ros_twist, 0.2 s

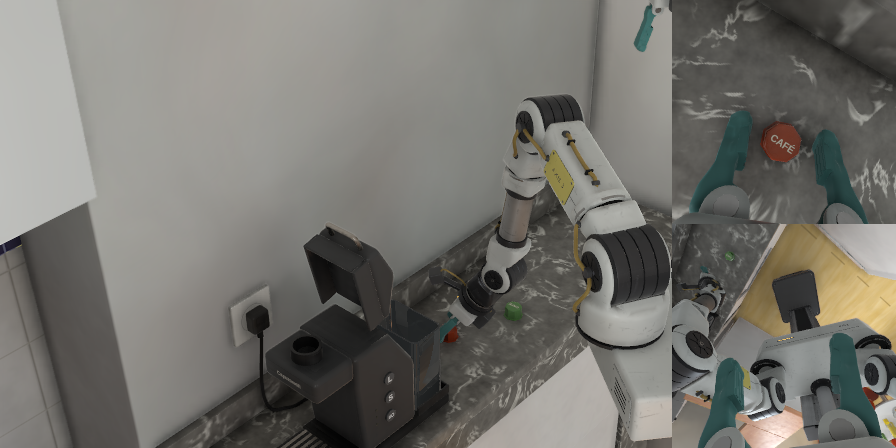R 339 44 607, 0 0 -100, 0 -100 0, 72. L 417 375 29, 34 45 -82, 80 -60 0, 52. Camera -1199 661 1353, 83 -5 -55, -9 -99 -6

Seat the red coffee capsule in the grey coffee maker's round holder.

right_twist: {linear: {x: 0.000, y: 0.000, z: 0.000}, angular: {x: 0.00, y: 0.00, z: 0.00}}
right_gripper: {position: 0.072}
left_twist: {linear: {x: 0.000, y: 0.000, z: 0.000}, angular: {x: 0.00, y: 0.00, z: 0.00}}
left_gripper: {position: 0.027}
